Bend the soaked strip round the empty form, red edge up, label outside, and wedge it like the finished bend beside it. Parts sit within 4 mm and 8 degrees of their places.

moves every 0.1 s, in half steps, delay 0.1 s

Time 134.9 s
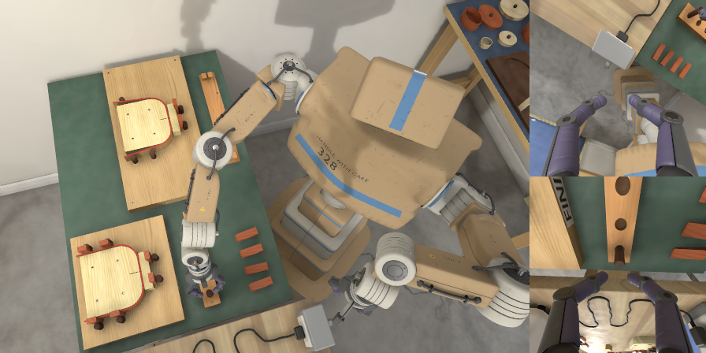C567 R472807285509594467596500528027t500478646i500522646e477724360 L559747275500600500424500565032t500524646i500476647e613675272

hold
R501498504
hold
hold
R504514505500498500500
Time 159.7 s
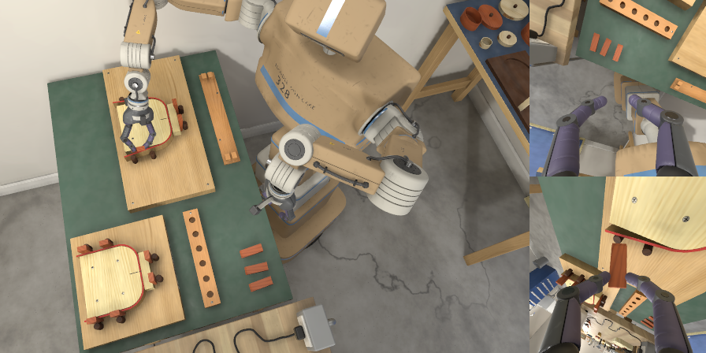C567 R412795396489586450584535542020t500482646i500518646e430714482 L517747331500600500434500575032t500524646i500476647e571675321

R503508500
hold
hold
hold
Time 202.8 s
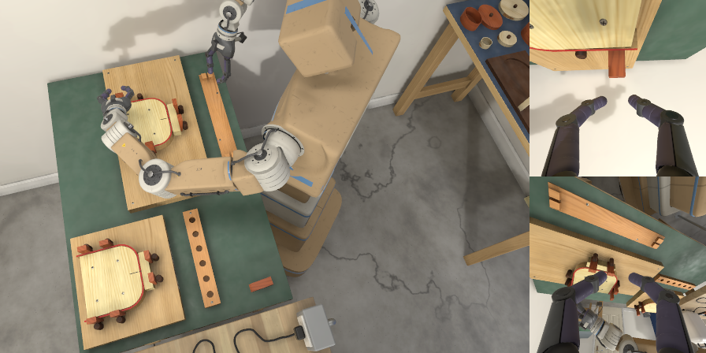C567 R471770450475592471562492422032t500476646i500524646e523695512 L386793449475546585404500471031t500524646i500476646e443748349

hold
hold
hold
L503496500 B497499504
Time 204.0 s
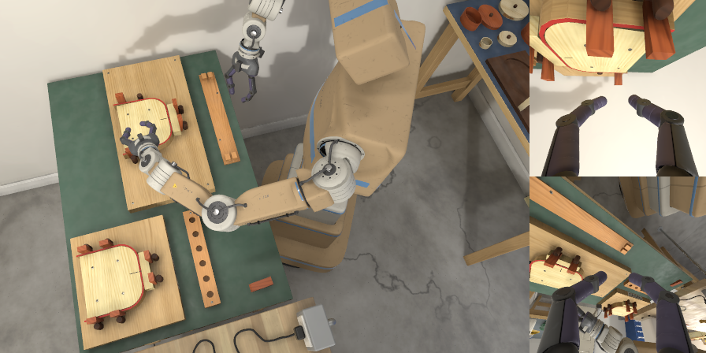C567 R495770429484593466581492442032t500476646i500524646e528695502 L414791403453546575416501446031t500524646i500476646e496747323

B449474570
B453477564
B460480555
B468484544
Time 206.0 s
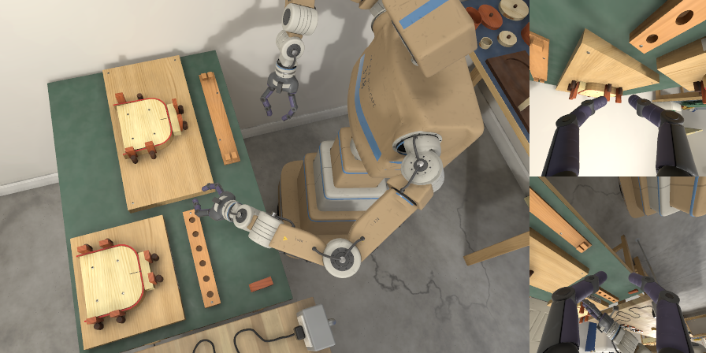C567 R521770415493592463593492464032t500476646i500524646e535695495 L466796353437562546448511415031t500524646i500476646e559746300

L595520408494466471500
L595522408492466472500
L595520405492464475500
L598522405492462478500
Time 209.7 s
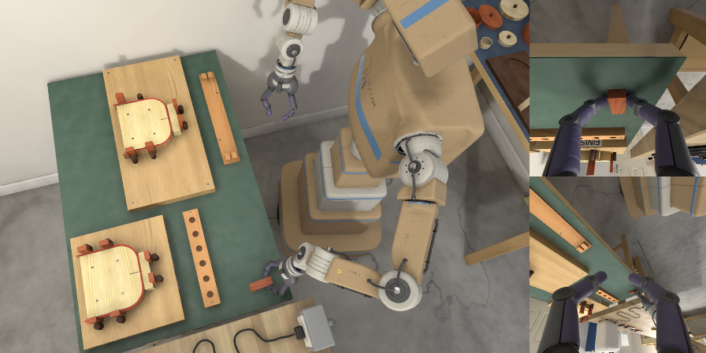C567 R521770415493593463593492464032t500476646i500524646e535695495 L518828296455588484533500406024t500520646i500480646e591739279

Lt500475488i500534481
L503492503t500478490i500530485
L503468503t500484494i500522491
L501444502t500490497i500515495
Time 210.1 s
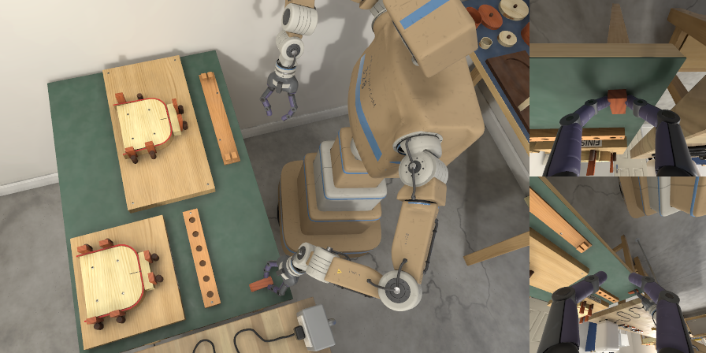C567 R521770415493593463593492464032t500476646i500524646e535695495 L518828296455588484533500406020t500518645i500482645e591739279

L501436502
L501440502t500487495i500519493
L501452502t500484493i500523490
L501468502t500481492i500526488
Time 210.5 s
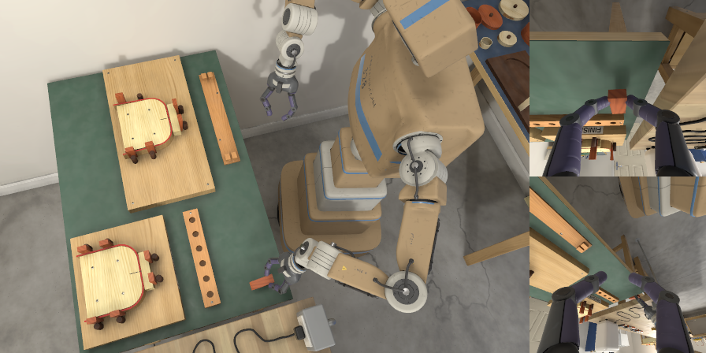C567 R521770415493593463593492464032t500476646i500524646e535695495 L518815296455588484533500406021t500519645i500482646e593734278

L501482502t500487495i500518493
Lt500490497i500515495
hold
Lt500489496
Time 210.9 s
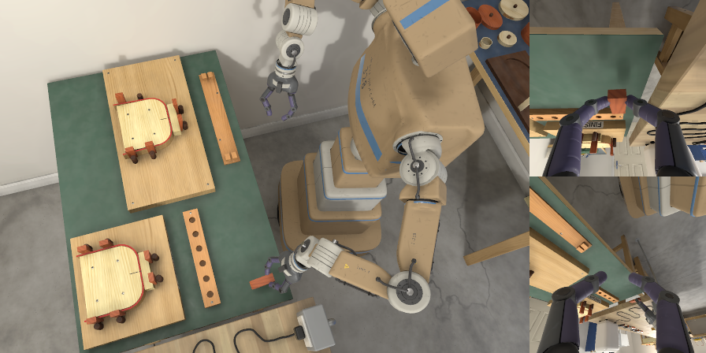C567 R521770415493593463593492464032t500476646i500524646e535695495 L518812296455588484533500406021t500519645i500482646e593733278

hold
B504502493
B511504480
B518506465
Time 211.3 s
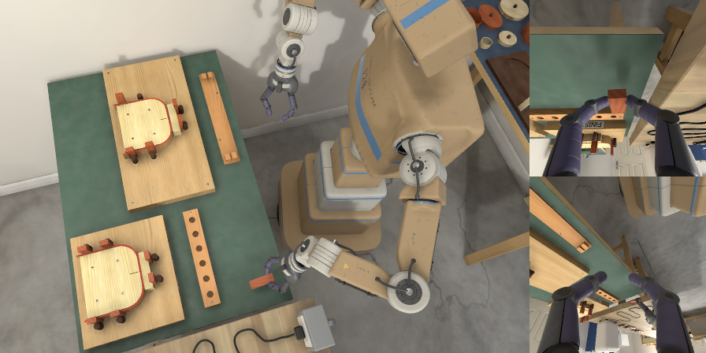C567 R521770416493592463593493463032t500476646i500524646e535695495 L517811296455588484532500405021t500519646i500481646e591733277

B526509452
L500496503 B532511442
R501498502 B536512435
B539513428
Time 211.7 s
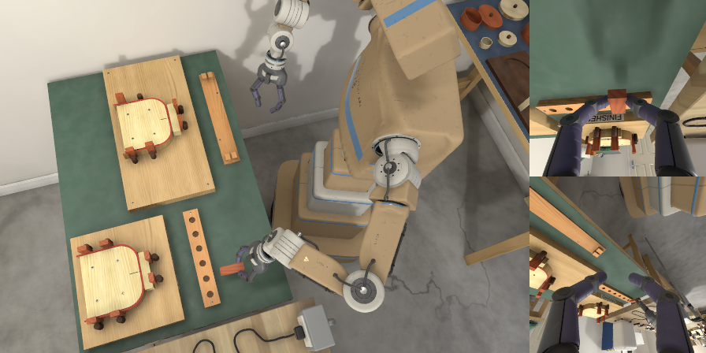C567 R511770424488593464587492451032t500476646i500524646e535696501 L490812306454588491519500402021t500519645i500481646e561733278

B541513425
B540513427
B537512432
B533511439
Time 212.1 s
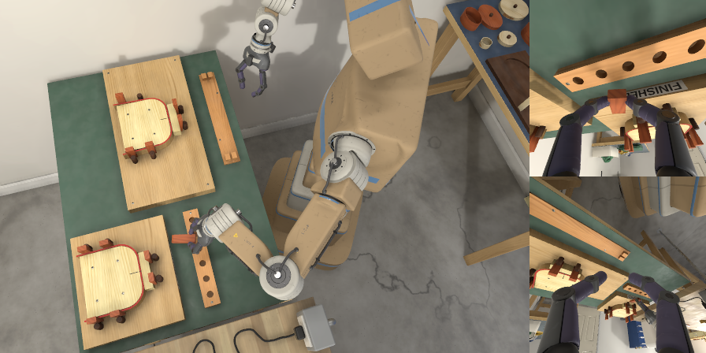C567 R496770442480593468573492432032t500476646i500524646e539695512 L447812333453588502495500400021t500519645i500481646e505733290

B528509448
B521507461
B514505475
B507502488
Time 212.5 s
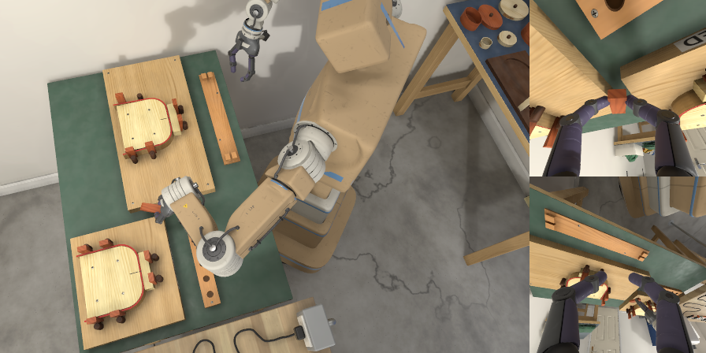C567 R489770455475592471562492422032t500476646i500524646e541695517 L426812353454588509481500402021t500519645i500481646e480732300

hold
hold
hold
hold
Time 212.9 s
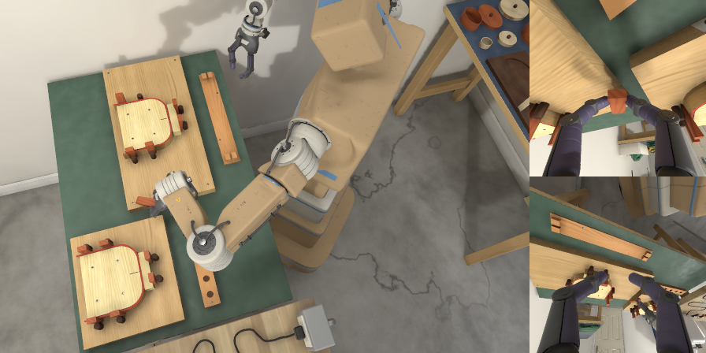C567 R490770455475592472561493421032t500476646i500524646e541695517 L425811355453588509480500402021t500519645i500481646e479732301

L495478525511490498500
L491458550526476493500
L485444574538466489500
L482438589545458485500
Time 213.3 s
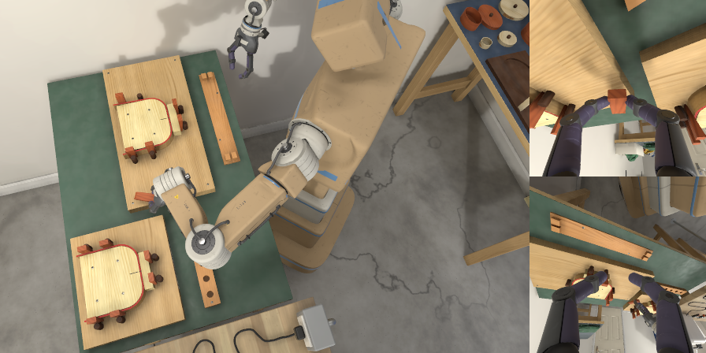C567 R489770455475593472561492421032t500476646i500524646e541695517 L424808360455588514488509401021t500519645i500481646e478733302

L480438599548454482500t500488495i500518493
L478440603548454479500t500485494i500521491
L476444607550454475500t500483493i500525489
L478452606549454474500t500481492i500528487
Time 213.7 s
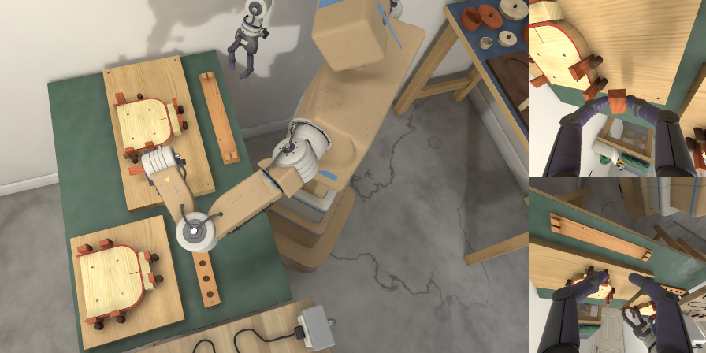C567 R489770455475593472561492421032t500476646i500524646e541695517 L418793384460586532528545415020t500518645i500481646e468735315

L476458607547456472500t500478490i500531484
L476462610548456469500t500476488i500534481
L476470610546456468500
L478478609545458466500i500534482
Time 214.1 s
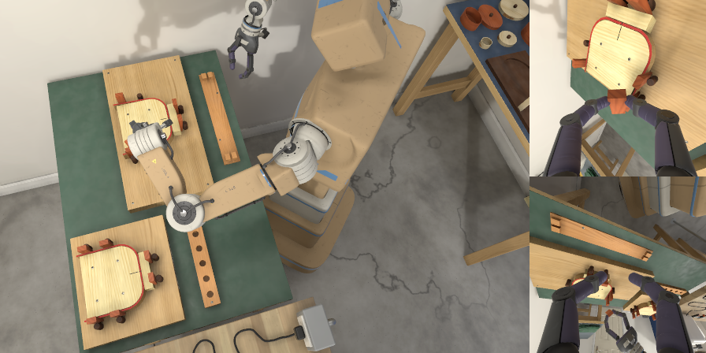C567 R489770455475593472561492421032t500476646i500524646e541695517 L413786405465581547560558445019t500518645i500482646e463738326

L476486607545460464500t500477489
L476494607545460461500
L478504603544462459500
L480514599543464458500
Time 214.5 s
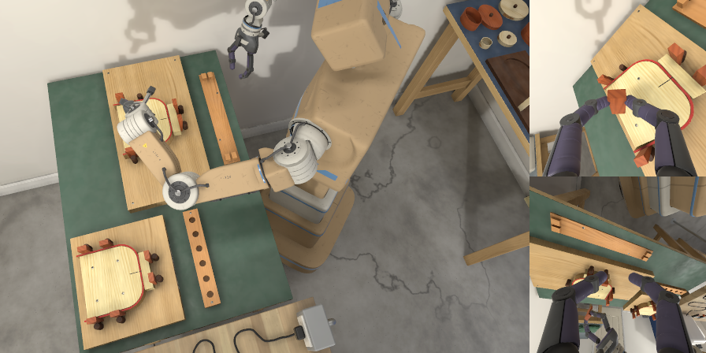C567 R489770455475593472561492421032t500476646i500524646e541695517 L408783429470572563586549486019t500518645i500482646e460743342

L482524587540468458500
L485534571537472460500
L489540549531476465500
L494538529522482473500
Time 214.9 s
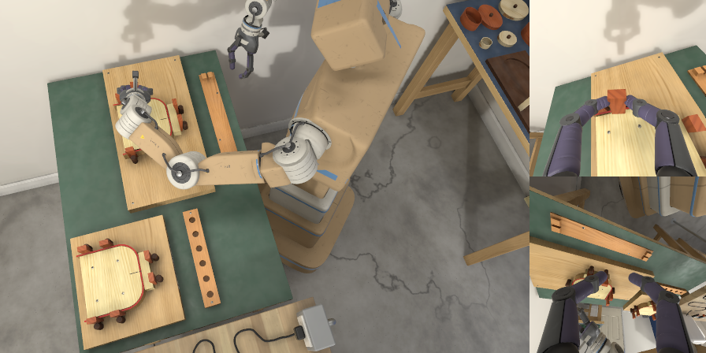C567 R489770456475593472561492421032t500476646i500524646e541695517 L403788449475560576597517518019t500518645i500482646e461748358

L499532511512490487500t500479490i500531484
L504524502505496496500t500482492i500528487
L504512499502498499500t500488495i500519492
Lt500490497i500516495
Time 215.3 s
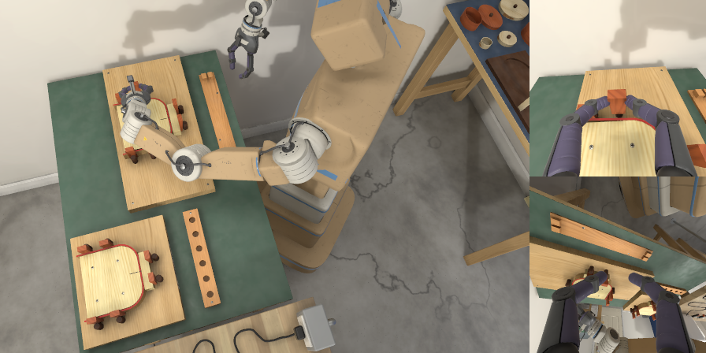C567 R489770455475593472561492421032t500476646i500524646e541695517 L402796453477555580596501528020t500518645i500482646e463751364

hold
Li500516494
hold
hold
L506496498
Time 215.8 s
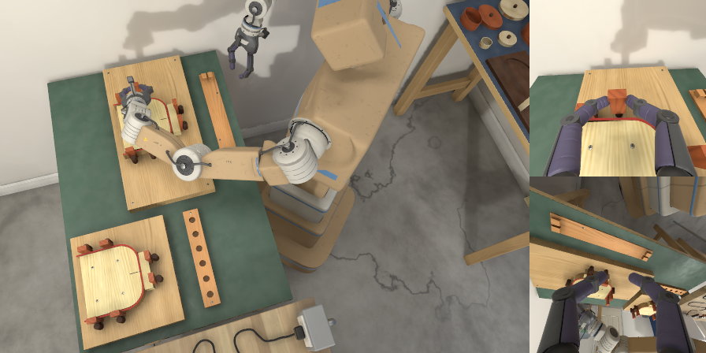C567 R489770455475592471561492421032t500476646i500524646e541695517 L402796453476555580596501528021t500519646i500481646e463751364

hold
L507496499
hold
hold
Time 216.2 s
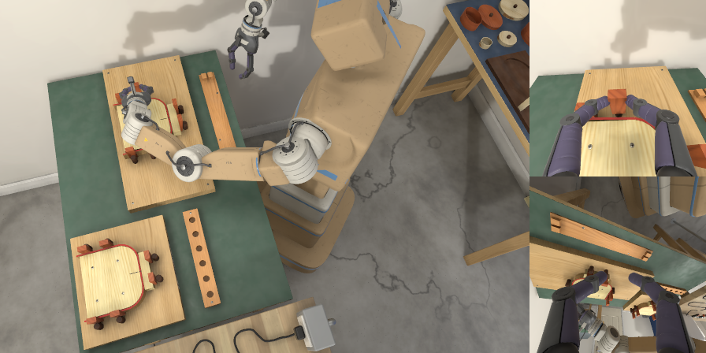C567 R489770455475592471561492421032t500476646i500524646e541695517 L402796453476555580596501528021t500519646i500481646e463752363

hold
L506506498
L506518498501500502500
L506526498
L504524499
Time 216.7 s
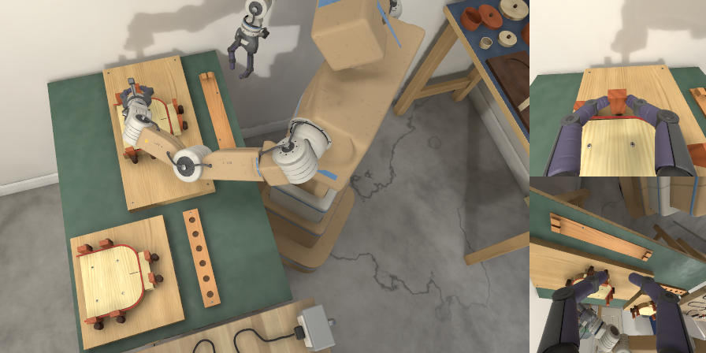C567 R489770455475592471561492421032t500476646i500524646e541695517 L402798453476554581596501528021t500519646i500481646e463753364

L504522499
L504522499
L506520500
L506514500
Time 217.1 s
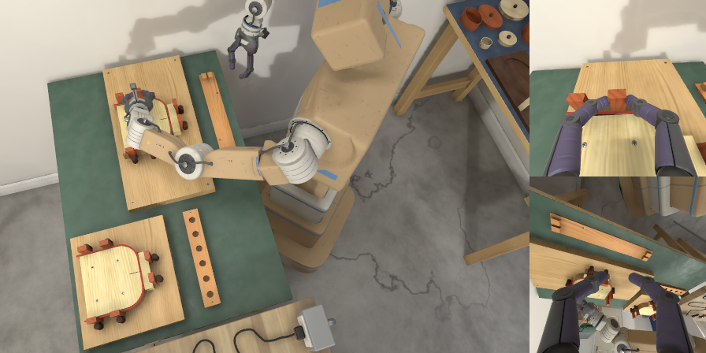C567 R489770455475593472561492421032t500476646i500524646e541695517 L402805453476554581596501528021t500519646i500481646e464753367

L506508498
hold
Lt500486494i500519492
Lt500484493i500523490
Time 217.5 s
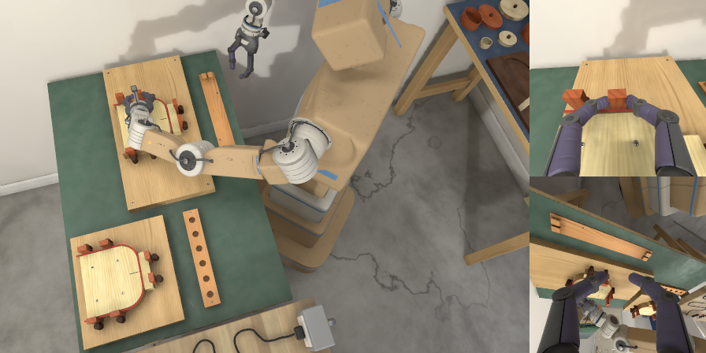C567 R489770455475592472561492421032t500476646i500524646e541695517 L402807453476554581596501528021t500519646i500482646e465753368

L504496499t500481492i500526488
Lt500482492
hold
hold
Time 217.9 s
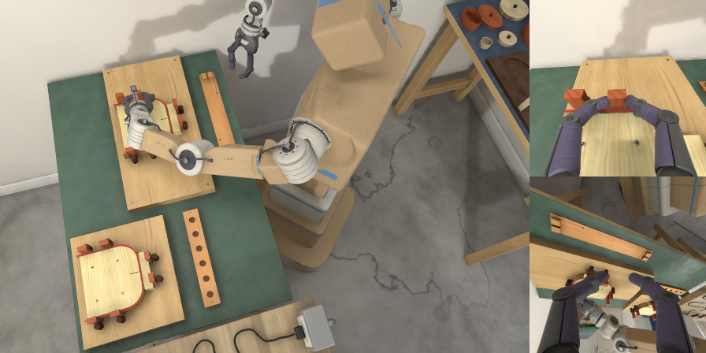C567 R489770456475592471561492421032t500476646i500524646e541695517 L402807453476554581596501528020t500518645i500482646e464753368

Lt500485493i500523490
Lt500494498i500510497
Lt500501500i500499500
Lt500503500i500497500
Lt500503500i500497500
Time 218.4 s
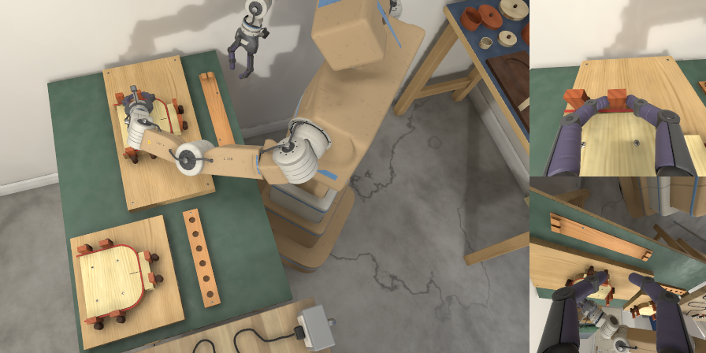C567 R489770456475592471561492421032t500476646i500524646e541695517 L402807453476554581596501528024t500520646i500479646e464753368

Li500498500
L507492499t500502500
L508476501i500499500
L508454501t500502500i500499500
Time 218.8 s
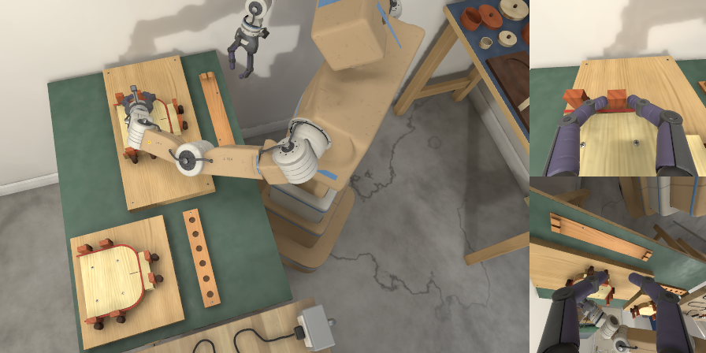C567 R489770456475592471561492421032t500476646i500524646e541695517 L402806453476554581596501528028t500523645i500478646e465753368

L513438497499500498500i500499500
L522430492496500498500i500499500
L535418483496500498500
L550404475493500498500
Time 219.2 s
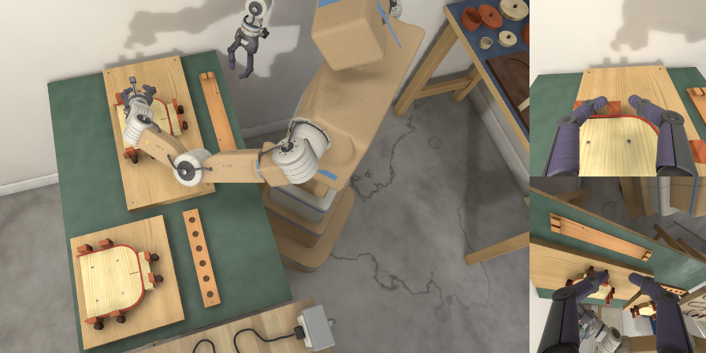C567 R489770456475592471561492421032t500476646i500524646e541695517 L405793452476556579596501528031t500524646i500477646e464754361

L556404470492502497500
L559410470492502497500e487472469
L554428474492502497500
L545450479493502495500
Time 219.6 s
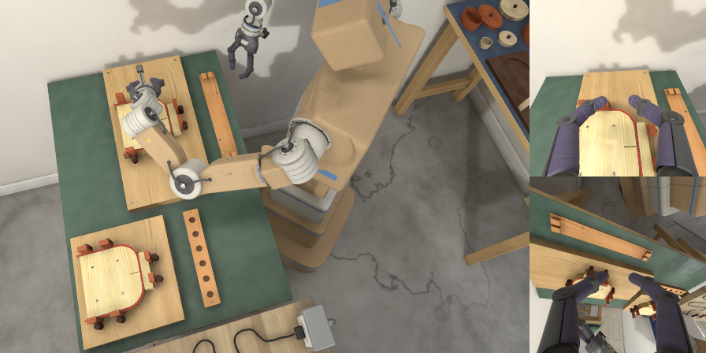C567 R489770455475592471561492421032t500476646i500524646e541695517 L417773445477561576596501528031t500524646i500476646e462750351

L532476485495502497500
L519500491
L510508497
L506502500499500498500
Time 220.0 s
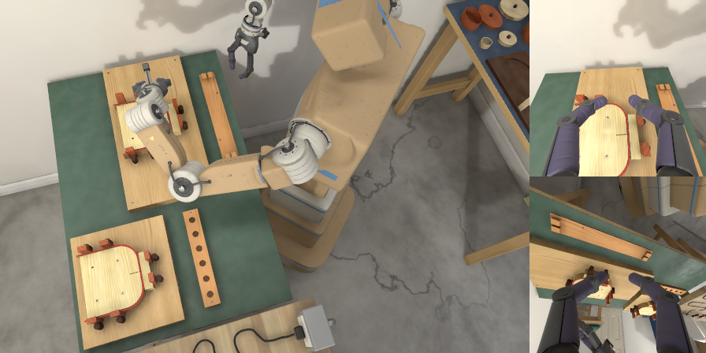C567 R489770455475592471561492421032t500476646i500524646e541695517 L421772442478563574596501528031t500524646i500476646e461749349

hold
hold
hold
hold
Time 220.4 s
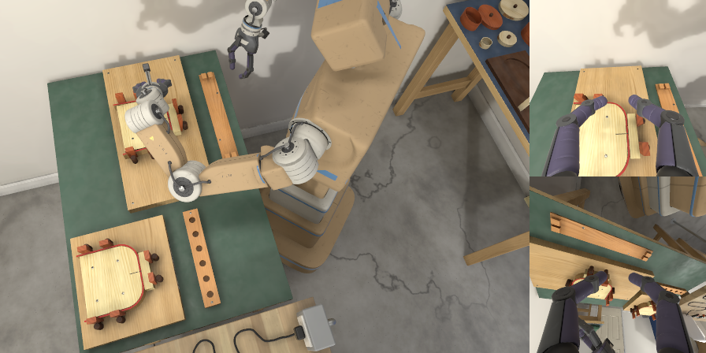C567 R489770455475593472561492421032t500476646i500524646e541695517 L421772442478564574596501528031t500524646i500476646e461750349

hold
hold
hold
hold
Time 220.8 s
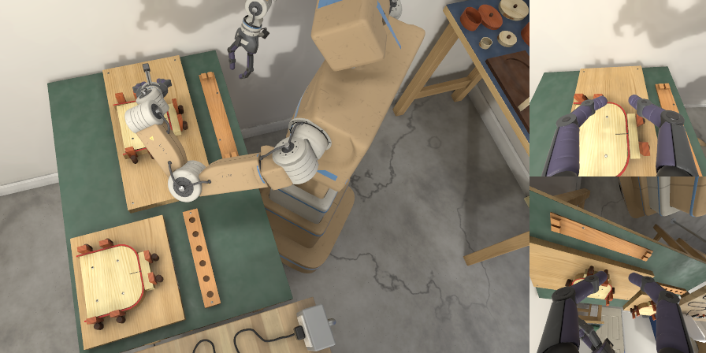C567 R489770455475593472561492421032t500476646i500524646e541695517 L421772442478564574596501528031t500524646i500476646e461749349

hold
hold
hold
hold
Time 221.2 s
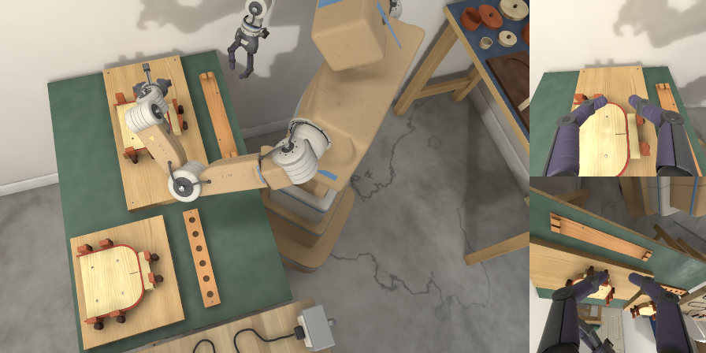C567 R489770455475593472561492421032t500476646i500524646e541695517 L421772442478564574596501528031t500524646i500476646e461749349

done
